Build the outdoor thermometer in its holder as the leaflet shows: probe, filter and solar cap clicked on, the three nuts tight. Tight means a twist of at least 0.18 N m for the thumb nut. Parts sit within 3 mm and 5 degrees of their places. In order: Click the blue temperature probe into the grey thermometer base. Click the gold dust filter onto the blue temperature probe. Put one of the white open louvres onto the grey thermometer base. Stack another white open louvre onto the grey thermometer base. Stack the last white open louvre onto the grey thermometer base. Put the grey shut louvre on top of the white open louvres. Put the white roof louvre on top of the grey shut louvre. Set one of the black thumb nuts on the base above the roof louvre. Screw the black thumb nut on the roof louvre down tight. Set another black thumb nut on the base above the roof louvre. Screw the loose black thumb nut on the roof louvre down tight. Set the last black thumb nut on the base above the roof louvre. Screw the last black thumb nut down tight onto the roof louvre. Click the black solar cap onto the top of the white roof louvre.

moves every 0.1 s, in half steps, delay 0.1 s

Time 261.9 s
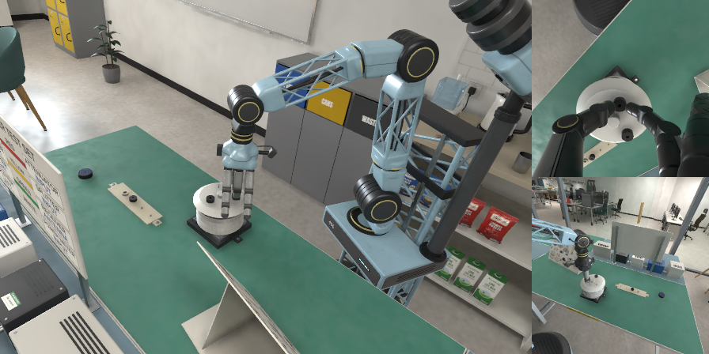C535 R498670472499600501489501401016t500480676i530621660m500519678r470622659e605566500

R500504500498580500500
R500504500500580500500t500498501
R502504500500580500500
R500504500498582500500
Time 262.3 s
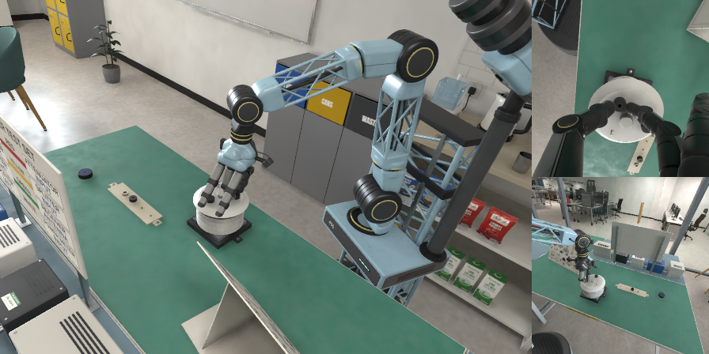C535 R498670472500600501434501424016t500479676i530621660m500519678r470622659e605566500

R500504500498582500500
R500504500500580500500t500499500
R500504500500580500500
R500504500498582500500t500499500m500499499
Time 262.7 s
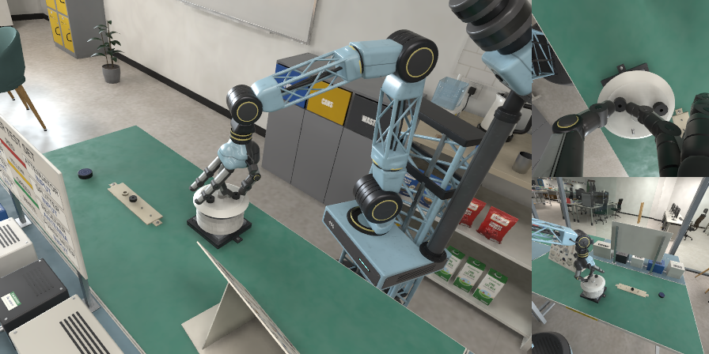C535 R498670472500600501403500475017t500479676i530621660m500519678r470622659e605566500

R500504502498582500500
R500504500500580502500
R502502500500580502500m500498500
R502502500500580500500
